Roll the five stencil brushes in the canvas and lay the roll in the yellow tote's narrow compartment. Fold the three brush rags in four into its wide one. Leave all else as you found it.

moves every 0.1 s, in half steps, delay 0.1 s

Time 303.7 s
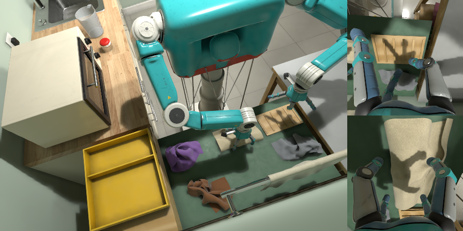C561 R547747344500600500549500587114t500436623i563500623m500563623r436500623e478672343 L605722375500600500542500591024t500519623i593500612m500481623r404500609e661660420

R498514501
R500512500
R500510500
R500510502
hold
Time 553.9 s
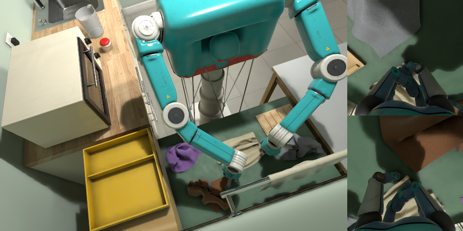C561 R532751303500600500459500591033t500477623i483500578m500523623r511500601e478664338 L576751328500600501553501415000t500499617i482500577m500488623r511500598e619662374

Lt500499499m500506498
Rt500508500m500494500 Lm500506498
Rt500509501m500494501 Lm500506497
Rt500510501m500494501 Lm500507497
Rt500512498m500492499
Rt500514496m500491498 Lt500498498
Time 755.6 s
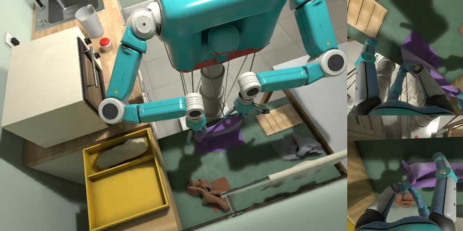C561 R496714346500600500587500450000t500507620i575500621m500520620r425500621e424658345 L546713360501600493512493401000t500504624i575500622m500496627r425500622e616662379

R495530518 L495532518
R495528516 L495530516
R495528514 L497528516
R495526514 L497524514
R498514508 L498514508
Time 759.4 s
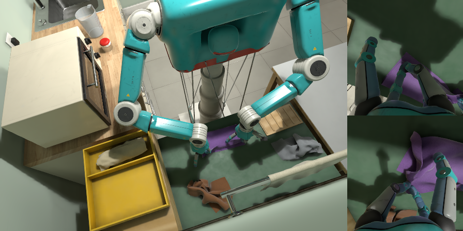C561 R498746331500600500596500471000t500507620i575500621m500520620r425500621e433666347 L550747344501600494512494401000t500504624i575500622m500496627r425500622e608670383

R500502502500470500500 L500502502
R500502502500468500500
R500500502500466500500 L500502502
R500500502500464500500
R500502502500466500500 L500502502
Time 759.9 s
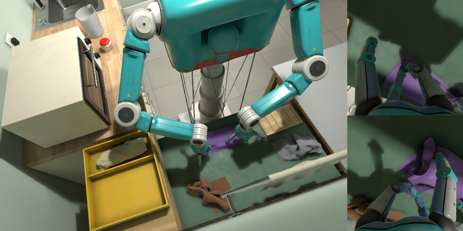C561 R498747331500600500600500501000t500507619i575500621m500520620r425500621e434664345 L550748344501600494512494401000t500504624i575500622m500496627r425500622e608670383

R500502502500468500500e505488488
R500502502500468500500 L500500502
R500502502500470500500 L500500500
R500500500500472500500 L500500500
R500500500500476500500 L500500502
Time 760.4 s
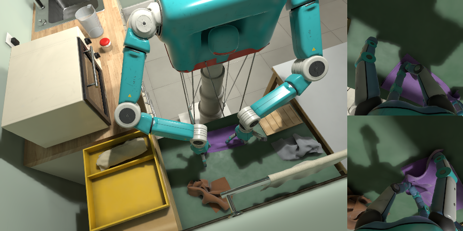C561 R498748331500600500594500534000t500507619i575500621m500520620r425500621e435661342 L550749344501600494512494401000t500504624i575500622m500496627r425500622e608670383

R500500502500478500500 L500500502
R500500504500478500500 L500500502
R500500502500482500500
R500500502500490500500
R500498502
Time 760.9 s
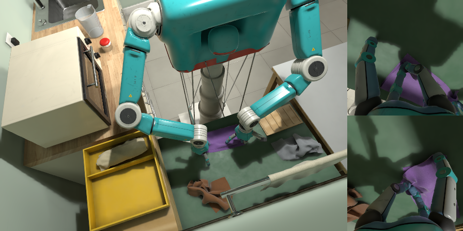C561 R498749331500600501587500549000t500507619i575500621m500520620r425500621e436660341 L550749344501600494512494401000t500504624i575500622m500496627r425500622e608670383

hold
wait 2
Rt500510492i502500500m500482491r498500500 Lt500483488i502500499m500530480r498500499
Rt500492500i508500497m500492497r492500496 Lt500501497i510500495m500511492r490500494
Rt500472504i514500492m500504502r485500491 Lt500517499i515500492m500487497r486500492
Rt500469504i515500491m500510503r485500490 Lt500520500m500476498r482500488
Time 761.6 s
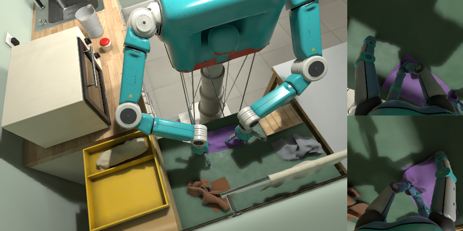C561 R498749331500600501587500550004t500499620i582500619m500516619r418500619e436660341 L550749344501600494512494401000t500508623i583500618m500496626r418500618e608670383

Rt500475502m500513504 Lt500523499i511500492m500471496
Rt500485500i510500493m500509502r493500495 Lt500514499m500479498r491500493
Rt500493500m500504501r496500497 Lt500506500m500490499
Rr497500498 Li504500497
Rr497500498 Li503500498m500500501
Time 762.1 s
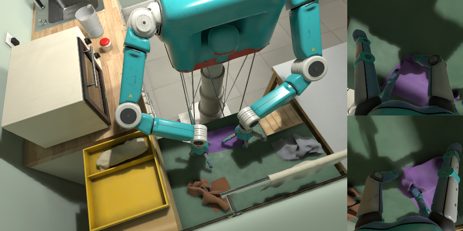C561 R498749331500600501587500550044t500472623i594500610m500529623r406500610e436660341 L550749344501600494512494401045t500530623i591500613m500471623r404500609e608670383

Lt500499500
Li503500497
Li503500497
Li503500497
hold
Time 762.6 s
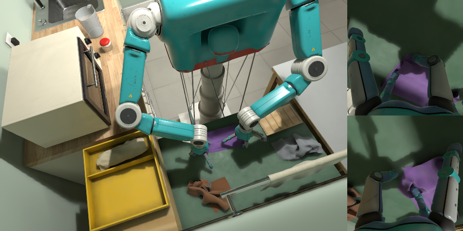C561 R498749331500600501587500550044t500471623i594500610m500529623r404500608e436660341 L550749344501600494512494401044t500529623i595500609m500471623r404500609e608670383

hold
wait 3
R498496500 L502498492
R498494498 L505496484
R498490496 L505492482
R496486496 L507490482
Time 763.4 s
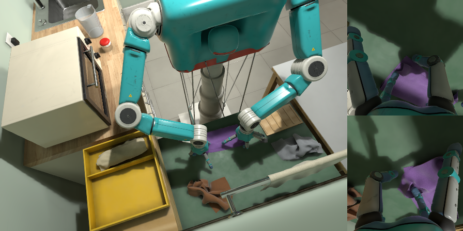C561 R498748331500600501587500550044t500471623i594500610m500529623r404500609e436660341 L551749342501600494512494401044t500529623i596500608m500471623r404500609e607670382

R496476496 L511482482
R496466496 L513470487
R496454498 L516454493
R496444498 L522440499
R496440500 L524436505
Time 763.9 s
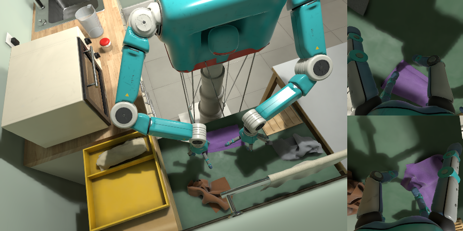C561 R497739329500600500587500550044t500471623i594500610m500529623r404500609e432654339 L554741338501600494512493401044t500529623i596500608m500471623r404500609e613665380

R496444506 L524440511
R496448508 L521444515
R496454508 L517448517
R498472506 L512468511
hold
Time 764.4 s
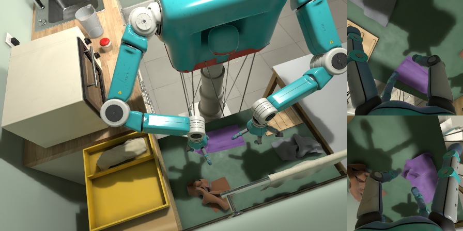C561 R496726330500600500587500549044t500471623i594500610m500529623r404500609e428648337 L560726341501600493512493401044t500529623i596500608m500471623r404500609e622660380

hold
hold
R506510500500494500500t500504500m500495500
R512522501500486500500t500504499m500495498
R516532499500482500500t500510497i499500500m500485495r502500502
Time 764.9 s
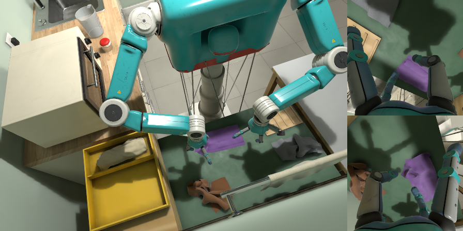C561 R497728330500600501585500552041t500473623i594500610m500527623r404500609e430650337 L560726341501600494512494401044t500529623i596500608m500471623r404500609e622660380

R518538499498482500500t500502499i502500498m500497499r501500500
R520540499498480500500t500507497i500500499m500489496r502500501
R520538499500480498500t500497502i504500497m500505503r499500499
R518532499500484498500t500503499i503500498m500496499r498500499
R514526499500486500500t500496502i502500498m500506503r498500498
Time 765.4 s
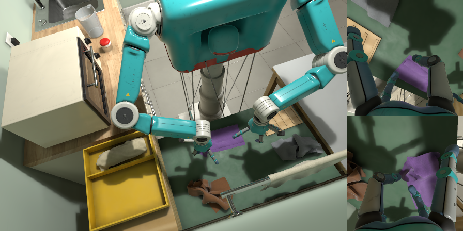C561 R503739329500600501573499568028t500478622i593500611m500520622r407500611e438655338 L560726341501600494512494401044t500529623i596500608m500471623r404500609e622660380

R506514500i503500497r497500497
Rm500505502
hold
hold
R502508500
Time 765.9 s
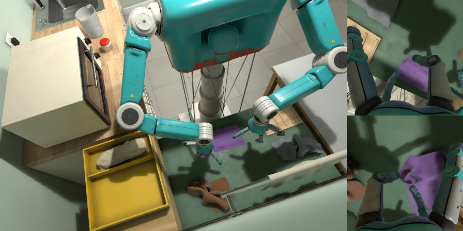C561 R504742329500600501571500570034t500476623i596500609m500523623r404500609e439656338 L560726341501600494512494401044t500529623i596500608m500471623r404500609e622660380

R502520498
R500524500
R500524500
R502524498
R502522498
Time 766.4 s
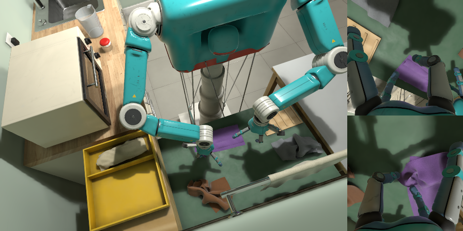C561 R504748329500600501571500570034t500476623i596500608m500523623r404500608e442660339 L560726341501600494512494401044t500529623i596500608m500471623r404500609e622660380

R500512500
hold
hold
Rt500503500m500496500
Rt500504500m500495500
Rm500495500
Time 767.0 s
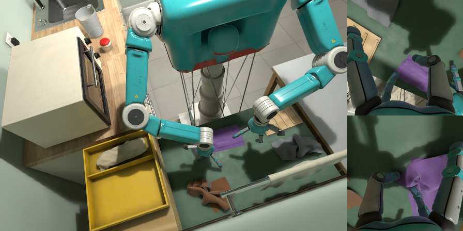C561 R504750328500600501571500570032t500477623i596500608m500522623r404500608e443661340 L560726341501600494512494401044t500529623i596500608m500471623r404500609e622660380

Rt500504500m500495500
Rt500504500m500495500
Rt500504501m500495500
Rt500504501m500495500
Rt500504500m500494500
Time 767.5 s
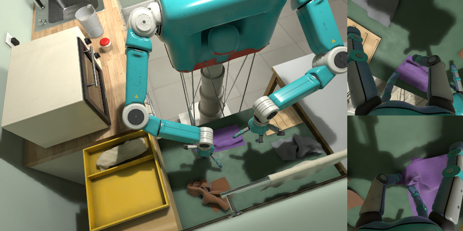C561 R504750328500600501571500570019t500483623i596500608m500516623r404500608e443661340 L560726341501600494512494401044t500529623i596500608m500471623r404500609e622660380

Rt500506500m500494500
Rt500506500m500494500
Rt500505500m500494500
Rt500506499m500494499
Rt500506500m500493500
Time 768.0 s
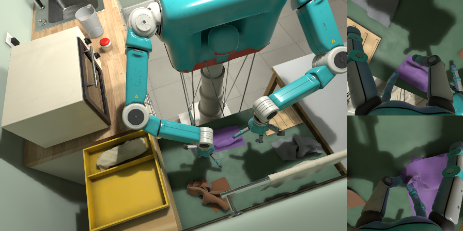C561 R504750328500600501571500570005t500491624i596500608m500509624r404500608e443661340 L560726341501600494512494401044t500529623i596500608m500471623r404500609e622660380

Rm500492501
Rt500506500m500492501
Rt500506498m500491499
Rt500510494i499500501m500484492r501500501
Rt500517489i496500504m500473485r504500504
